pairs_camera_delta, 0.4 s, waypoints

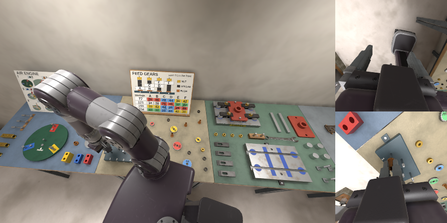R -336 205 736, 0 58 81, 45 -73 52, 12. L -482 519 353, 0 58 81, 30 -78 55, 94. Base. Head -72 54. Camera 827, 0 -58 -81

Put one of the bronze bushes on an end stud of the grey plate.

R: position x=+0 y=+5 z=+7 grip=-12 | L: position x=+0 y=+0 z=+0 | base forward=+0 left=+0 turn_left=+0.0
